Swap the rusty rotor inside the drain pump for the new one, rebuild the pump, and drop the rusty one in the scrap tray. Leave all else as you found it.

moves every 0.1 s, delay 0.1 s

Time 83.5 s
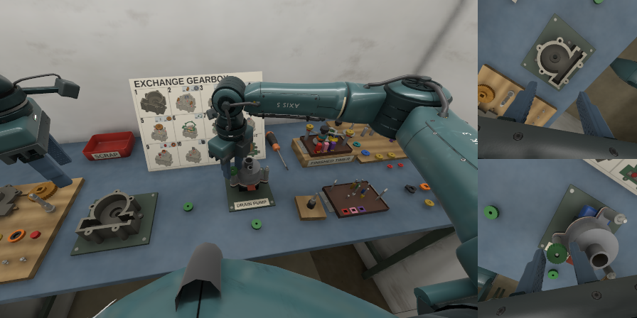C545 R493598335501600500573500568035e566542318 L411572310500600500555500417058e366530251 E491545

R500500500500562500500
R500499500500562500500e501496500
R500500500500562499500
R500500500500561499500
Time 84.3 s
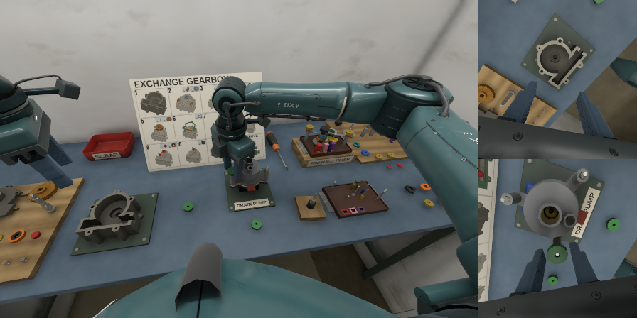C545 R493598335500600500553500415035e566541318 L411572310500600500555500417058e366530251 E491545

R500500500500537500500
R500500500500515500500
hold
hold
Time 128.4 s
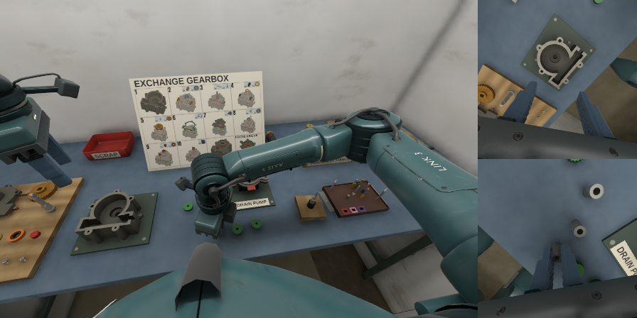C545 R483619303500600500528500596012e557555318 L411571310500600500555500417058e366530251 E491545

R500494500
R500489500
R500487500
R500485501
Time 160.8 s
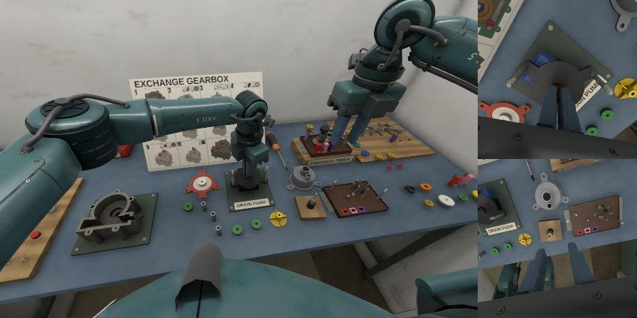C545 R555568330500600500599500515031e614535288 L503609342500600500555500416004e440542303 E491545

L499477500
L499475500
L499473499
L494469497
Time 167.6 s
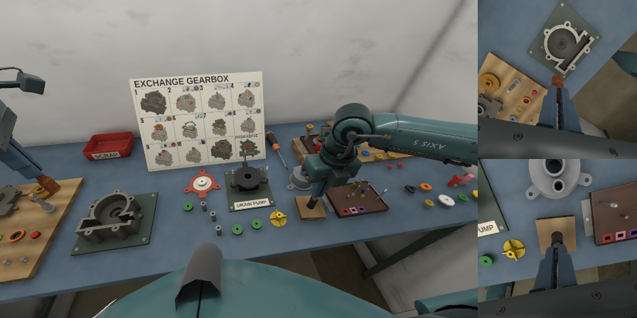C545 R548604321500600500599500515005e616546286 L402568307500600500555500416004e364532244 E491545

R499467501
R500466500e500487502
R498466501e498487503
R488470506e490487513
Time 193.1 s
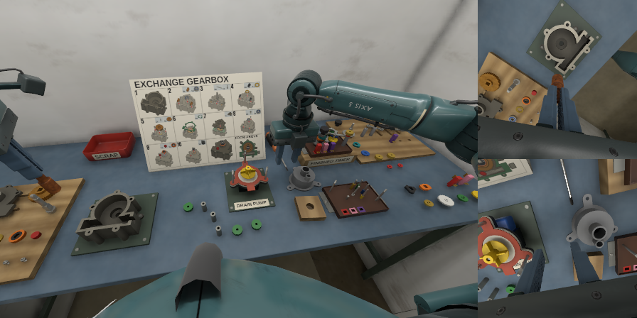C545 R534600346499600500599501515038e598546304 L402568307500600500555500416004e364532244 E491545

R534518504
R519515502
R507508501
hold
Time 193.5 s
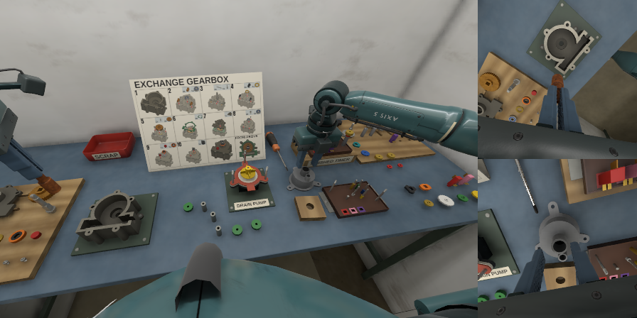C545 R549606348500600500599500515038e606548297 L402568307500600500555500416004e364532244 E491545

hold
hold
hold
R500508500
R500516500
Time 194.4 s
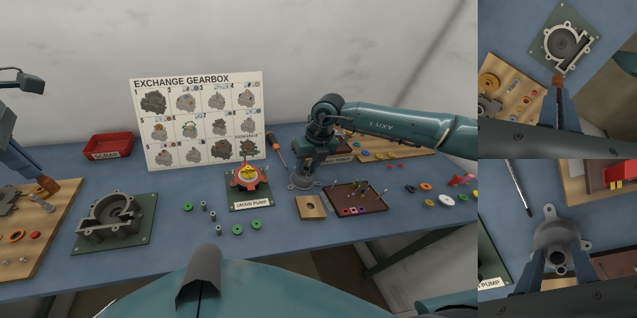C545 R550613348500600500599500514038e605549298 L402568307500600500555500416004e364532244 E491545

hold
hold
R500500500500500500462
hold
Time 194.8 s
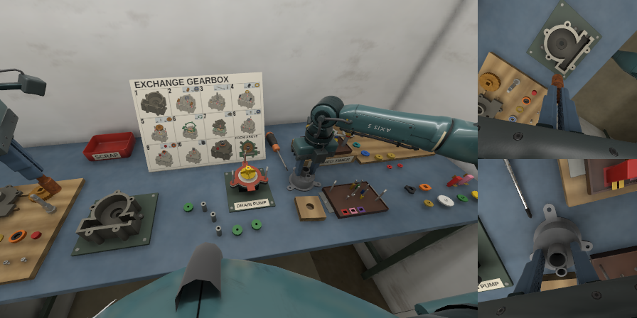C545 R550614348500600500599500514038e605550298 L402569307500600500555500416004e364532244 E491545

hold
hold
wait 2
R500497500
R500493500
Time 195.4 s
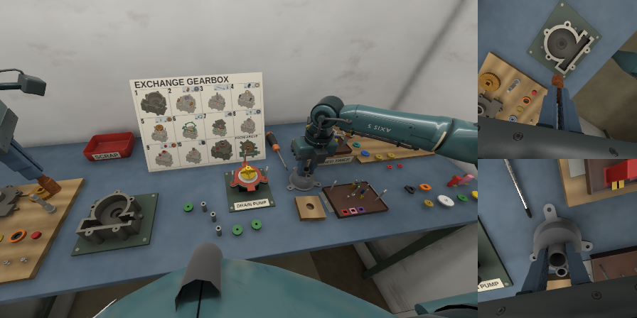C545 R550614348500600500599500514025e605550298 L402569307500600500555500416004e364532244 E491545

R499482500
R499470500
R496457500
R492448499
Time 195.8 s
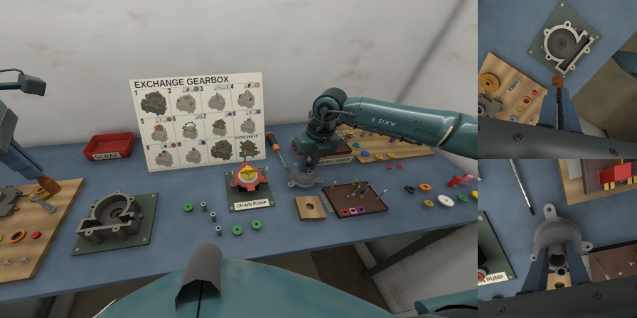C545 R549607348500600500599500514025e606548297 L402569307500600500555500416004e364532244 E491545

R483446498
R475451497
R463464496e476484519
R453478495e468487523
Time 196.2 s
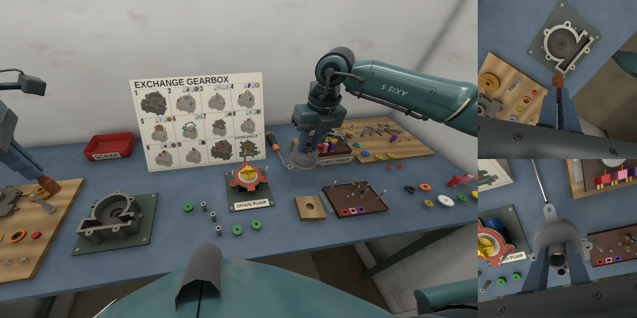C545 R543586347500600500599500514025e602541301 L402569307500600500555500416004e364532244 E491545

R446490494
R444497493
R444499493
R446501493
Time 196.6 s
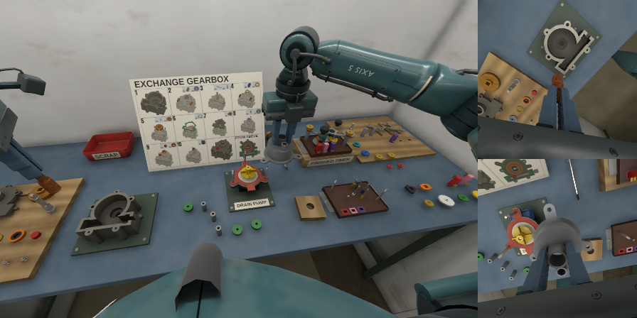C545 R522580344500600500599500514025e588537310 L402568307500600500555500416004e364532244 E491545

R460509495
R476516497
R490513499
hold
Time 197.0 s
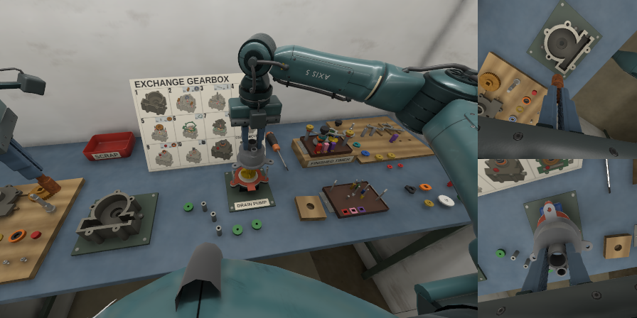C545 R505583342500600500599500514025e575538316 L402568307500600500555500416004e364532244 E491545

R500500500
hold
hold
R500502500
R500504500
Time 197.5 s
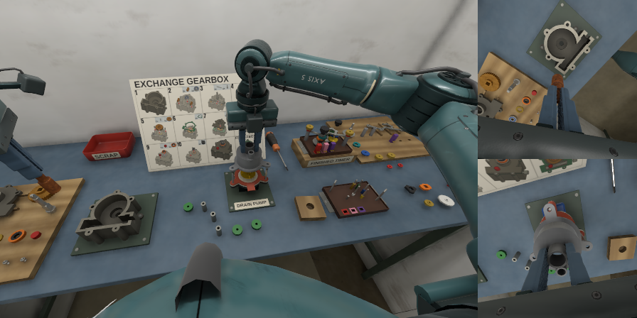C545 R504585342500600500599500514025e574539316 L402568307500600500555500416004e364532244 E491545

R500505500
R500505500
R501506499
R501506500
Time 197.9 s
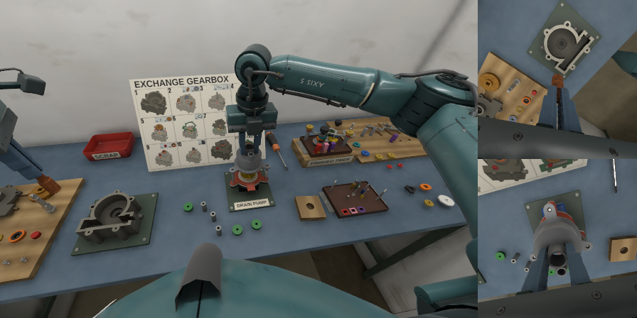C545 R504587342500600500599500514025e574540316 L402568307500600500555500416004e364532244 E491545

R500506500
R500505500
R500506500
R500505500
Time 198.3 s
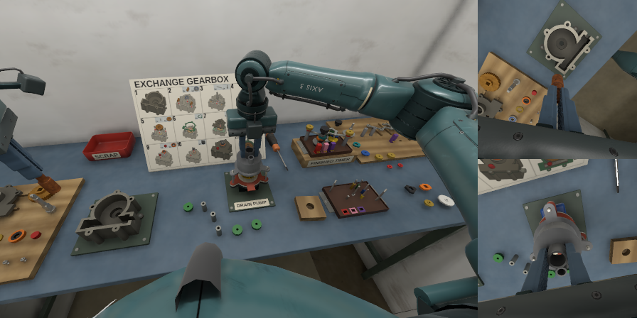C545 R504589342500600500599500514025e575541316 L402568307500600500555500416004e364532244 E491545

hold
hold
hold
R500508500
R500515500
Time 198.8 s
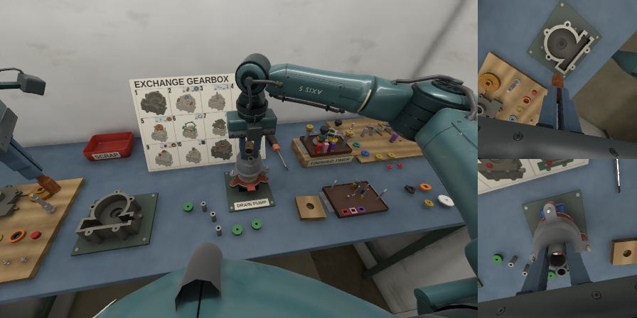C545 R504591342500600500599500514025e575542316 L402568307500600500555500416004e364532244 E491545

R500519500
R500516500
R500513499
R500509500
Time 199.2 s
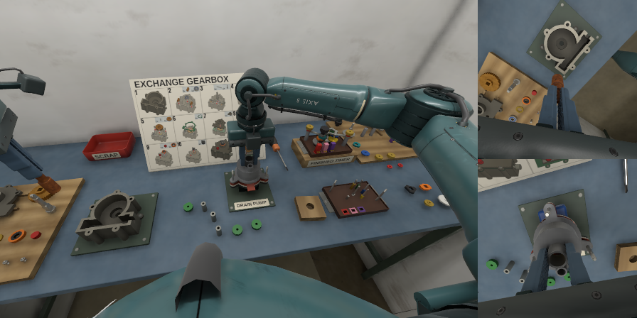C545 R504598342500600500599500514025e575545316 L402568307500600500555500416004e364532244 E491545

R500504500
hold
hold
R500501500500500500513
R500499500
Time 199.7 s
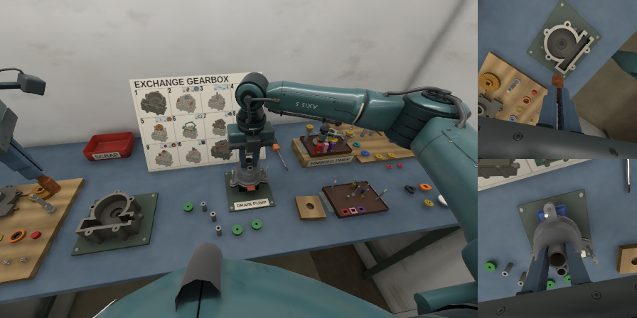C545 R504599342500600500599500514025e575546316 L402568307500600500555500416004e364532244 E491545

R500495500
R500489500
R500485500
R498484499
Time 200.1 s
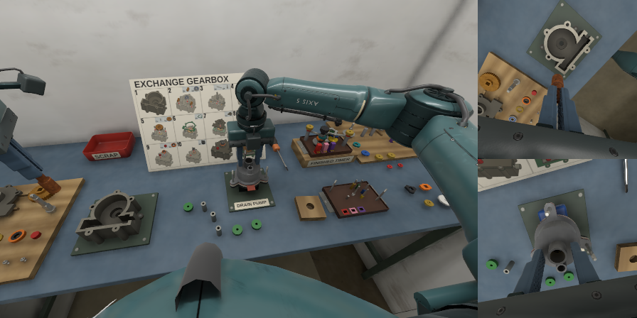C545 R504596342500600500599500514038e575545316 L402568307500600500555500416004e364532244 E491545

R489485493
R478488485
R466498477
R458509472
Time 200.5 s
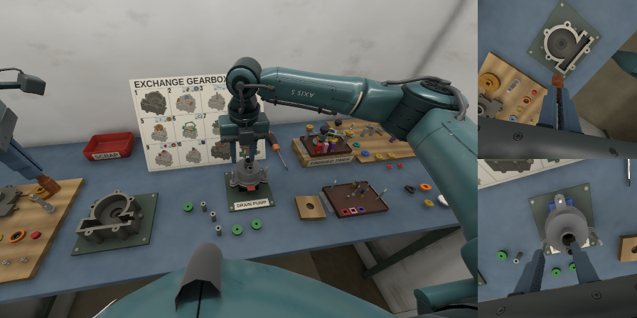C545 R498591338500600500599500514038e571542317 L402568307500600500555500416004e364532244 E491545

R455518470
R456523470
R461530473
R468537478500500500500
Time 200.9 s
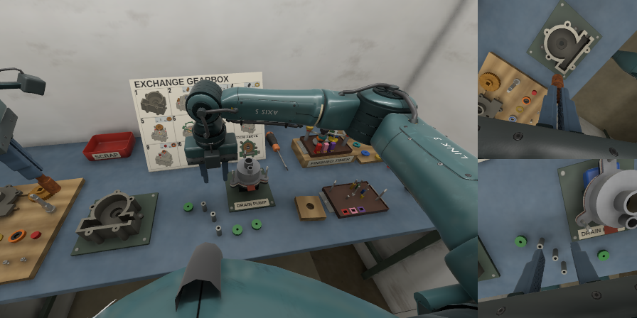C545 R479599326500600500599500514038e557545319 L402568307500600500555500416004e364532244 E491545

R479536486
R489530493e489511498
R497518497e496505499
hold
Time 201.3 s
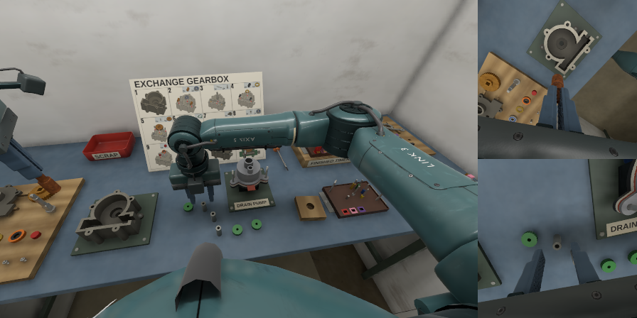C545 R472612321500600500599500514038e547552318 L402568307500600500555500416004e364532244 E491545

hold
hold
R500507500500500500488
R500515500
R500518500
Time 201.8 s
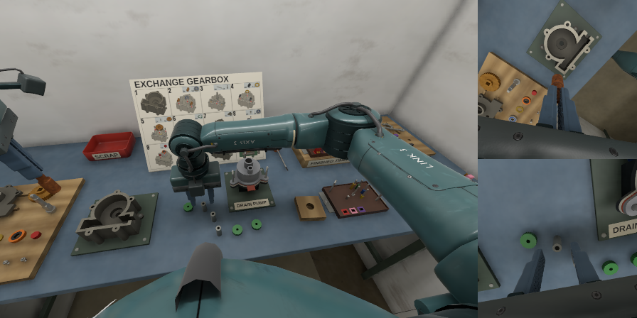C545 R472614321500600500599500514038e547553318 L402568307500600500555500416004e364532244 E491545

R500515500
R500509500
hold
hold
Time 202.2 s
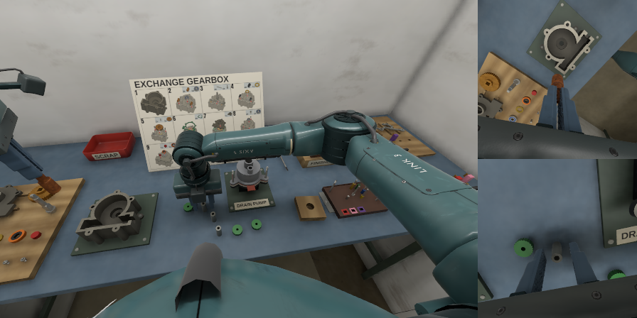C545 R472620321500600500599500514030e546556318 L402568307500600500555500416004e364532244 E491545

hold
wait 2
R500500500500500500474
hold
hold
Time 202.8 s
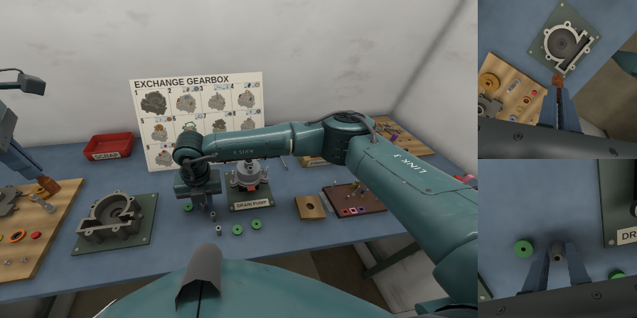C545 R472620321500600500599500514020e546556318 L402568307500600500555500416004e364532244 E491545

hold
hold
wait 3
R500497500
R500493500
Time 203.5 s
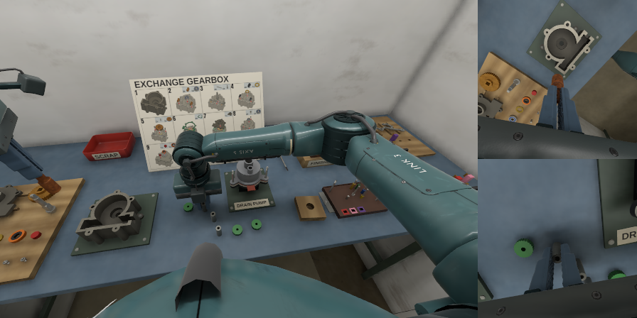C545 R472620321500600500599500514012e546556318 L402568307500600500555500416004e364532244 E491545

R501482502
R504471505
R511461513
R518457521
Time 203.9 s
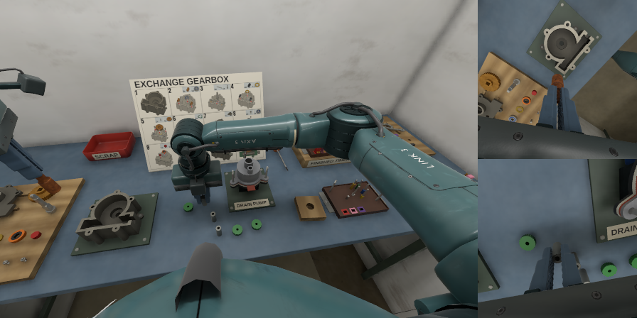C545 R473611322500600500599500514012e547553318 L402568307500600500555500416004e364532244 E491545

R525460529
R530466534
R533473539
R534478541500499500500
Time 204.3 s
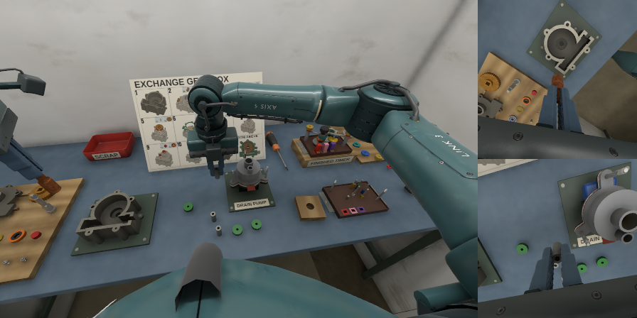C545 R484595335500600500599500514012e556544319 L402568307500600500555500416004e364532244 E491545

R535482542
R535487540
R528497533
R520506523
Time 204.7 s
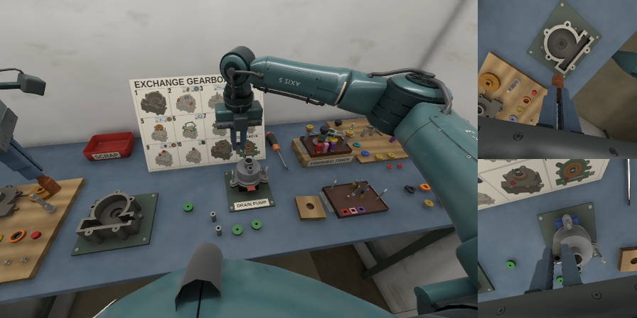C545 R498589351500600500599500515012e565540318 L402568307500600500555500416004e364532244 E491545

R510507511
R503503504
hold
hold
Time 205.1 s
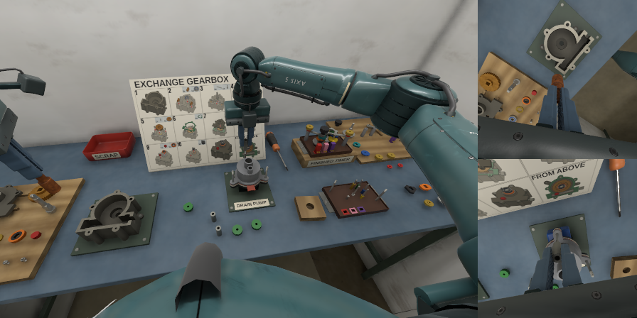C545 R502591356500600500599500515012e567541318 L402568307500600500555500416004e364532244 E491545

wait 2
R500501499
R500502499
R501504499
R501505500
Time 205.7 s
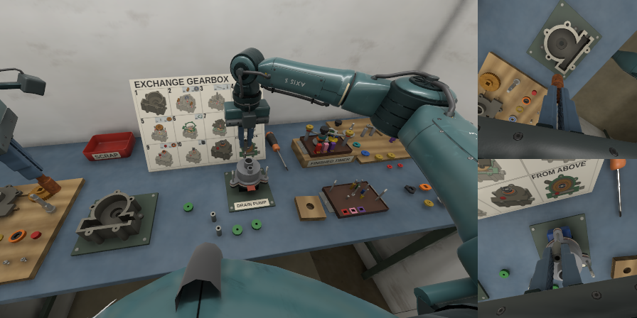C545 R502591355500600500599500515012e567541318 L402568307500600500555500416004e364532244 E491545

R500506500
R500506500
R500506500
R500506500
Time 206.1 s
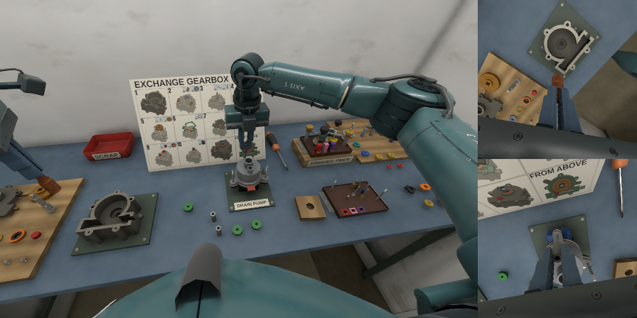C545 R502594355500600500599500515012e567542318 L402568307500600500555500416004e364532244 E491545

R500506500
R500506499
R500504500
R500502500
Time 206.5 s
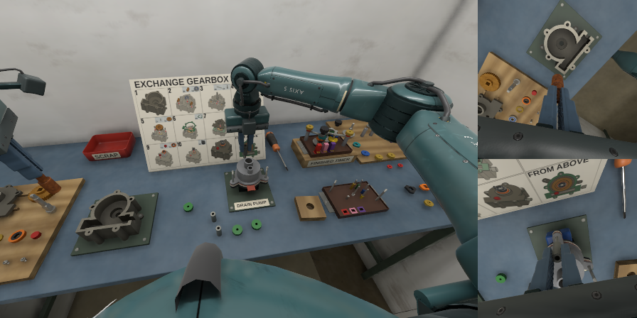C545 R502596355500600500599500515012e567543318 L402568307500600500555500416004e364532244 E491545

hold
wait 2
R500506500
R500513500
R500516500
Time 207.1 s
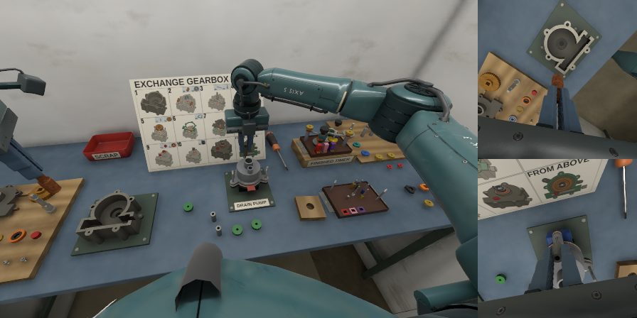C545 R502597355500600500599500515012e567544318 L402568307500600500555500416004e364532244 E491545

R500514500
R500511500
R500508500
R500504500
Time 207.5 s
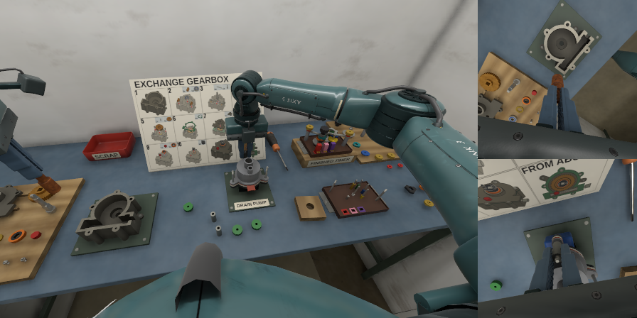C545 R502603355500600500599500515012e567547318 L402568307500600500555500416004e364532244 E491545

R500502500
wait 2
R500501500500500500514
R500499500
R500494500
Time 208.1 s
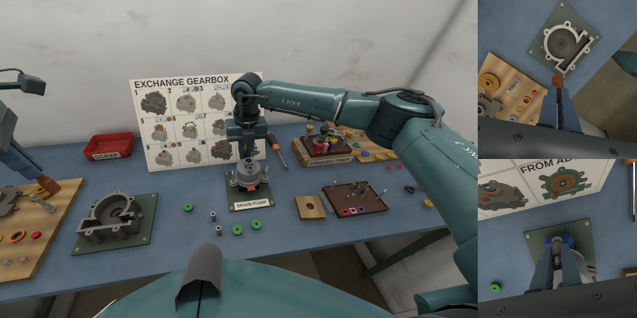C545 R502604355500600500599500515014e567547318 L402568307500600500555500416004e364532244 E491545

R500487500
R500482500
R499479498500499500500
R496479489500496500500
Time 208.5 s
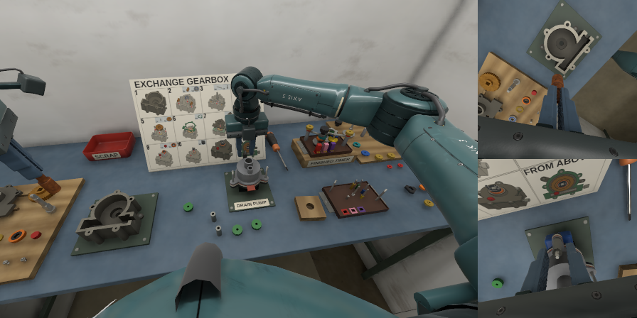C545 R502599355500600500599500515026e567545318 L402568307500600500555500416004e364532244 E491545

R493482478500492500500
R488489465500490500500
R484496455499489500500
R483500450499489500500
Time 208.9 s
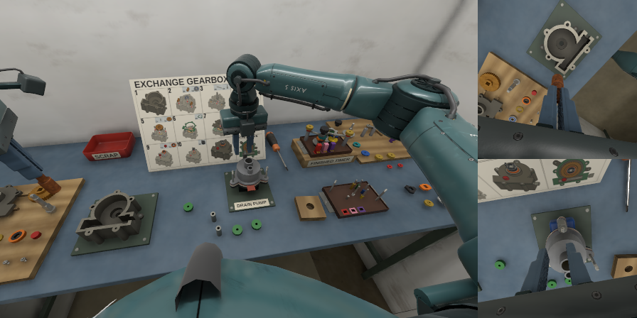C545 R499592347500600501597500524026e568542318 L402568307500600500555500416004e364532244 E491545

R483502449500489500500
R483504450500489500500
R482507451499488500500
R483513453499488500500
